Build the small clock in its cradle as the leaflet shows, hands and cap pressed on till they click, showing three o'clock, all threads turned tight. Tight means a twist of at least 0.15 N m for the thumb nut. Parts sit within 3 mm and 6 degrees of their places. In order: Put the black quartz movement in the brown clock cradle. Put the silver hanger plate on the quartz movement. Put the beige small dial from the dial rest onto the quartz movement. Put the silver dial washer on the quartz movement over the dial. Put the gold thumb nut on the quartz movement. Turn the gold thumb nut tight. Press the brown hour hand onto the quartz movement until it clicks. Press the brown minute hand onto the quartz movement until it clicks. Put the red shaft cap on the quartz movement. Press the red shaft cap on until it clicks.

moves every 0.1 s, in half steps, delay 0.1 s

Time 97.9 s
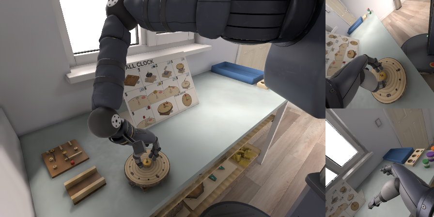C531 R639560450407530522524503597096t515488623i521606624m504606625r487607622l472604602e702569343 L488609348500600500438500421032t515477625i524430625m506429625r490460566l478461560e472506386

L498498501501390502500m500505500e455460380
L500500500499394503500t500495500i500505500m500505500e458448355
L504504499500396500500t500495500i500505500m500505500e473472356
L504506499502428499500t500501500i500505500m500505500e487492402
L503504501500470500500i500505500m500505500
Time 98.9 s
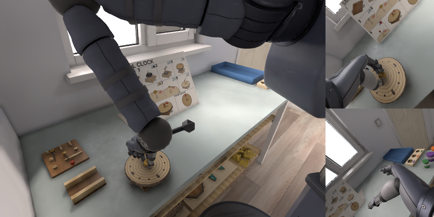C531 R639560450407530522524503597096t515488623i521606624m504606625r487607622l472604602e702569343 L489610348500600500540500408017t515470624i524437625m506437625r490460564l479460558e460496346

L499500503500608500500t500489497m500506498r500500497
L499500503500610500500t500487497i499506499r500500497l500500498
L500500500500610500500t500485496i499506499m500506498r500500497l500500498
L500500500500608500500l500500498
L498500501500608500500r500499497l500499498
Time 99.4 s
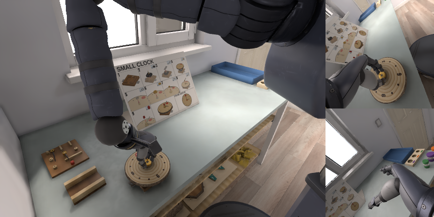C531 R639559450407530522524503597096t515488623i521606624m504606625r487607622l472604602e702569343 L489610348500600500444500417017t515470625i524437625m506438625r490460560l479460554e463490359

L498500501499608498500i499507498l500499498
L500500500499608498500t499485496
L500500500498608501500r500499499l500499499
L500500500498608501500e571516619
L500500500500608500500e594532629
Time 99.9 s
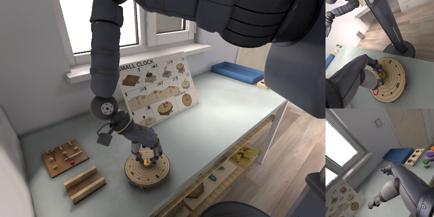C531 R639560450407530522524503597096t515488623i521606624m504606625r487607622l472604602e702569343 L488610348500600500400500505017t515469624i524437626m507437625r490459557l478459552e472491385

L501500502499608498500m499507497r499499499e615538630
L501500502498608501500e619538607
L502502499500606500500e610528580
L500500500500590500500
L500500500500568500500e556510530
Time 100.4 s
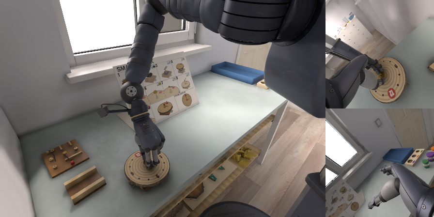C531 R639560450407530522524503597096t515488623i521606624m504606625r487607622l472604602e702569343 L489610348500600500453500588016t514469625i524437626m506438625r490458556l478459551e501499414

L497500499500540500500
L497500499498516501500
hold
hold
Lt500491497i499505498m500504498
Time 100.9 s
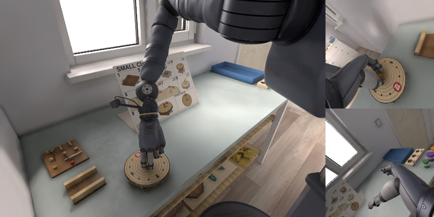C531 R639560450407530522524503597096t515488623i521606624m504606625r487607622l472604602e702569343 L489610348500600499485501599016t514469625i524437626m506438625r490458556l478459551e509500418

L500498500500498500500t500498500i500501500m500501500
L500498500500490500500t500501500i500499500m500499500
L500496500500476500500t500502500i500497500m500498500
L500498500500440500500t500503500i500496500m500497500
L500498500502406499500t500505500i500495500m500495500r500500501l500500501e450512476
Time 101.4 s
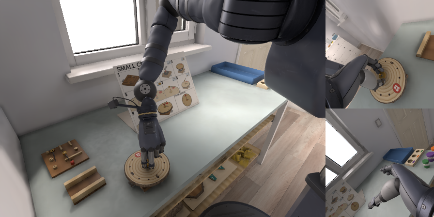C531 R639560450407530522524503597096t515488623i521606624m504606625r487607622l472604602e702569343 L489609348499600499476501597021t513471625i524435626m506436625r490458556l478459551e509501418

L497500499502390499500t501506500i500495500m500495500r500500503
L497500499500386500500r500501503l501502505e410502444
L499500498500386500500m501498500r500502507l500501503
L501500497502388499500l501502504e406492420
L502500499502388499500t501500500r500500503l501502503
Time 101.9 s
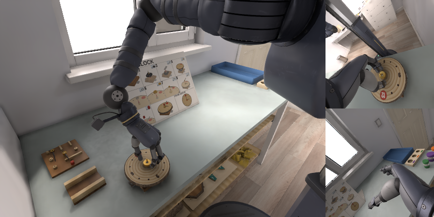C531 R639560450407530522524503597096t515488623i521606624m504606625r487607622l472604602e702569343 L488609348500600499406500534033t514477625i524429626m506430625r490459561l478460555e490503407

L502500499502388499500r500500502l501501503e424492411
L500500500503388501500r500500502
L502498499500388500500e440486403
L502498499500390500500l500499501
L500500500501390502500t500494500i500505500m500504500
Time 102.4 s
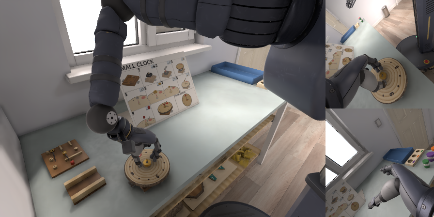C531 R639559450407530522524503597096t515488623i521606624m504606625r487607622l472604602e702570343 L489609348501600499425500434033t515477625i524429626m507429625r490460566l479461559e470500383

L499500498501390502500i500506500m500505500l500500501e464488400
L500500500501390502500t500494500i500506500m500505500
L503504501500390500500t500495500i500506500m500505500
L502504499500396500500t500500499i500506500m500505500
L500502500501436502500i500506500m500505500
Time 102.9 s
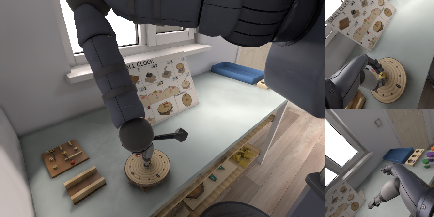C531 R639559450407530522524503597096t515488623i521606624m504606625r487607622l472604602e702569343 L489609348501600500521500402021t514471625i524436626m507435625r490460566l478461560e461498358

L500502500t501495499i500502499m500501499e498502471
L498502501500498500500t501488498i499502499m499503498r500500498l501500498e500498483
L500502500500508500500t502483496i499504498m499505497r500500497e500496489
L500502500500546500500t502483495i499506498m499506497l501499497e500478496
L498500501500586500500t502485496r500500497
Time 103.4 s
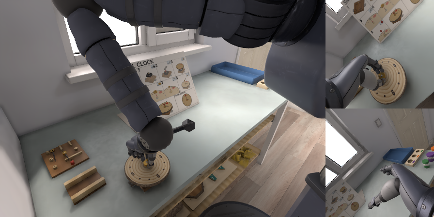C531 R639560450407530522524503597096t515488623i521606624m504606625r487607622l472604602e702569343 L489610348500600501546500411017t514470624i524439626m506437625r490460564l479461558e460498349

L496500501500604500500m500507498r500500497l501499497e508474538
L498502501500608500500t500486496r500500497
L498502501500608500500t499486496m500506498r500500497l500500498
L498502501500608500500r500499497l500500498
L498502501500610500500
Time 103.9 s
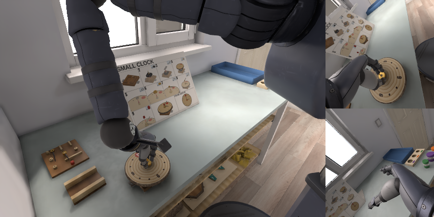C531 R639560450407530522524503597096t515488623i521606624m504606625r487607622l472604602e702569343 L489610348500600500459501409016t516469624i524439625m506438625r490460560l479460554e462492359

L498502501500610500500t498486496r500499498l500499498e530504598
L498502501500608500500
L498502501497608499500
L499502503497608499500r500499499l500499499e557510600
L499502503500610500500
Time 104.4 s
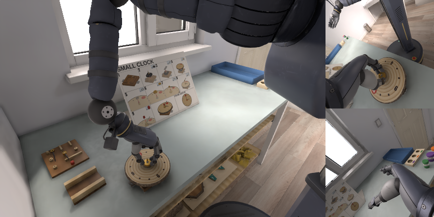C531 R639560450407530522524503597096t515488623i521606624m504606625r487607622l472604602e702569343 L489610348500600500401500487015t515468624i524439626m506437625r490459557l478459552e471492383

L498502501500610500500e586518609
L501502502500608500500t499488496i498508497m500508497r499499499e608532615
L501504502497608499500e615538602
L501504502497606499500
L501502502500588500500
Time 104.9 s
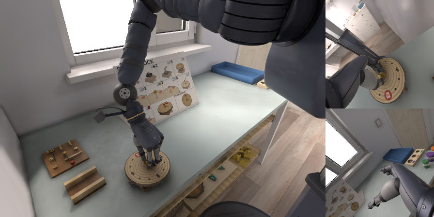C531 R639560450407530522524503597096t515488623i521606624m504606625r487607622l472604602e702569343 L488610348500600500436500577015t514468624i524439625m506436625r490457556l478458551e495498410

L500502500500562500500e554512531
L500502500497534499500
hold
L500502500500502500500
hold
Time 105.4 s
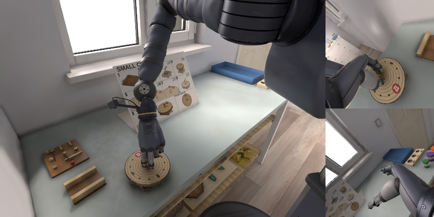C531 R639560450407530522524503597096t515488623i521606624m504606625r487607622l472604602e702569343 L488610348500600499480501598015t514468624i523439625m506437625r489457556l478458551e508500418

hold
Lt500490498i499504499m500506498
L501500502500498500500t500497499i500501499m500502499
L501498502500490500500t500501500i500499500m500499500
L500498500500476500500t500502500i500498500m500498500
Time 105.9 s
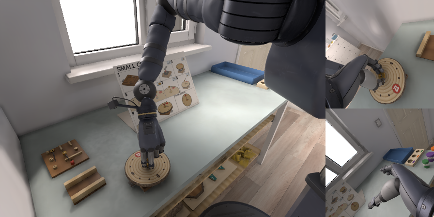C531 R639560450407530522524503597096t515488623i521606624m504606625r487607622l472604602e702569343 L488609348500600500479500598016t514469624i523439625m506436625r489457556l478458551e507499417

L500498500500442500500t500503500i500497500m500497500
L500500500500408500500t500504500i500496500m500496500e446512471
L499500498500392500500t501506500i500493500m500495500r500500503l501502502
L499500496502390499500i500494500r500501504l500501503e410502438
L499500498502390499500r500502507l501502506e405494425
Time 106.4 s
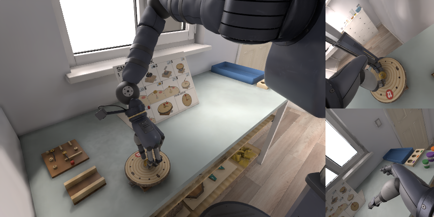C531 R639560450407530522524503597096t515488623i521606624m504606625r487607622l472604602e702569343 L489609348499600499425500567027t514474624i524433625m506431625r489457557l478459551e498502412

L502500499502390499500r500501504l500501503
L501500497500390500500m501500500r500499503e420496413
L501500497500390500500r500500502l500500502
L500500500502390499500
L500500500502390499500r500500502e445492405
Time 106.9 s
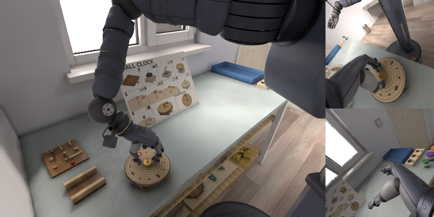C531 R639560450407530522524503597096t515488623i521606624m504606625r487607622l472604602e702569343 L489609348500600499405500468033t514477624i524429625m506429625r490458563l478461557e475500391

L501500497501392502500r500500501l501500502
L502498499501392502500t501496500i500503500m500504500r500501502
L500498500501390502500i500504500m500505500e466482393
L499500498500390500500t500496500i500504500m500505500e470476370
L502504499500392500500t500497500i500504500m500505500e481488370
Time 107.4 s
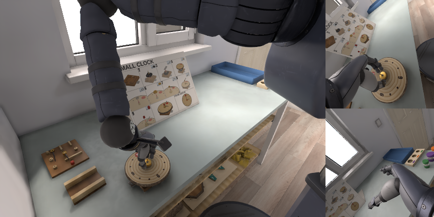C531 R639560450407530522524503597096t515488623i521606624m504606625r487607622l472604602e702569343 L488609348500600500481500402027t515474624i524431625m507432625r490460566l479461560e463497365

L504506499500400500500t500497500i500504500m500505500e490506399
L503502501500438500500t500497500i500504500m500505500
Lt500496500i500504500m500501500
L499502503t500501500i500504500e501502491
L498502501500508500500t501499500i500500501m500502499e502498493
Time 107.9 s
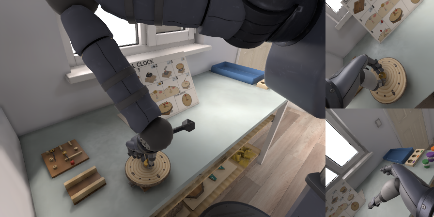C531 R639560450407530522524503597096t515488623i521606624m504606625r487607622l472604602e702569343 L489610348500600500548500412019t514472625i524437625m507438626r490460566l479461560e460496343

L500500500500544500500t501493498i500501499m499504498r500500499l500500499e502486512
L500500500500584500500t502487497i499504498m499506498r500500497l500500497
L498500501500604500500t501484495i499507497m500507497l501500497
L498500501500608500500t500485496i499506498r500500497e507478553
L500500500500608500500r500500497l501499498
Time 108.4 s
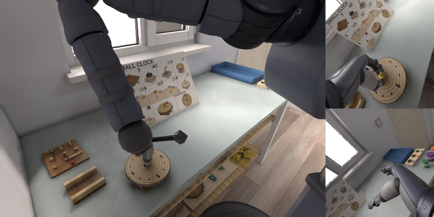C531 R639560450407530522524503597096t515488623i521606624m504606625r487607622l472604602e702569343 L489610348500600500497500400016t516470624i524438625m506439625r490460564l479461557e461492349

L500500500500606500500l501500498
L500500500500606500500r500500497l500500498
L500500500500606500500t499487496l500500498e523498590
L500500500499606498500r500499497l500500498
L500500500497606499500e539506603
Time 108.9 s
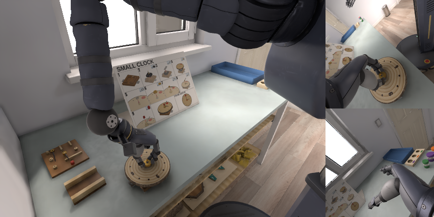C531 R639560450407530522524503597096t515488623i521606624m504606625r487607622l472604602e702569343 L488610348500600500414500450016t516469624i524437625m507439625r490460560l479460554e465489367

L498500501500606500500t498488496i498507498r500499498l500499498e553510611
L498500501500608500500e577524631
L500500500498608501500e602534641
L501500502498606501500m499508497r500499499l500499499e617540629
L501502502499606498500e622542608
